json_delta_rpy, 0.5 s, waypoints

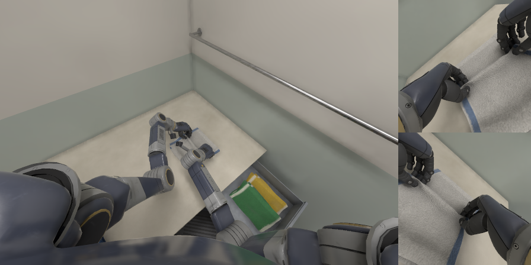R 448 42 819, 10 6 -99, 85 -53 5, 3, tips 18 43 121, 21 60 125, 4 62 125, -13 58 122, -28 59 109. L 555 162 819, -4 -10 -99, -64 77 -5, 5, tips 17 -42 122, 21 -62 125, 5 -63 125, -13 -59 122, -28 -59 109. Base. Head 9 54. Camera 104 11 1525, 58 9 -81, 15 -99 0

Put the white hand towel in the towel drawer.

{"right": {"position": {"x": -1.0, "y": 0.1, "z": 10.0}, "rotation": {"roll": 0.0, "pitch": 0.5, "yaw": -0.1}, "grip": 0.00, "thumb": {"thumb_x": 0.9, "thumb_y": 18.8, "thumb_z": -9.2}, "index": {"index_x": -1.0, "index_y": -14.0, "index_z": -5.1}, "middle": {"middle_x": 0.1, "middle_y": -8.1, "middle_z": -3.0}, "ring": {"ring_x": 0.1, "ring_y": -2.2, "ring_z": -0.7}, "little": {"little_x": 0.0, "little_y": -0.1, "little_z": 0.0}}, "left": {"position": {"x": -1.5, "y": 1.3, "z": 9.0}, "rotation": {"roll": 0.3, "pitch": 0.5, "yaw": 0.2}, "grip": 0.00, "thumb": {"thumb_x": 1.0, "thumb_y": -19.9, "thumb_z": -9.1}, "index": {"index_x": -1.0, "index_y": 17.0, "index_z": -6.0}, "middle": {"middle_x": 0.1, "middle_y": 7.7, "middle_z": -2.7}, "ring": {"ring_x": 0.2, "ring_y": 2.3, "ring_z": -0.7}, "little": {"little_x": 0.5, "little_y": 0.5, "little_z": 0.0}}}
